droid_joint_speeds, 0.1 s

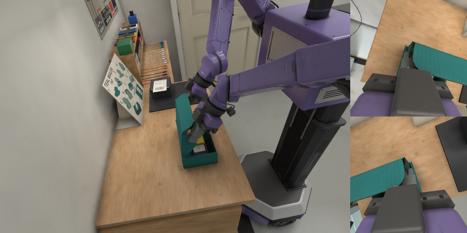R joints 145 -6 42 111 -69 -50 127, 502 -13 158, 57 -10 -82, -20 -98 -2, 2. L joints 140 35 36 128 -94 -59 116, 509 169 157, 58 5 -81, 11 -99 1, 2. Torso joints 772. Base. Camera 552 578 642, 0 -74 -67, -98 13 -15

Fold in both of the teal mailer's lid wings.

[0.02, -0.06, -0.01, -0.02, 0.04, 0.00, 0.10, 1.00, -0.01, -0.07, 0.00, 0.00, 0.01, -0.04, 0.14, 1.00, 0.000, 0.000, 0.000, 0.00]
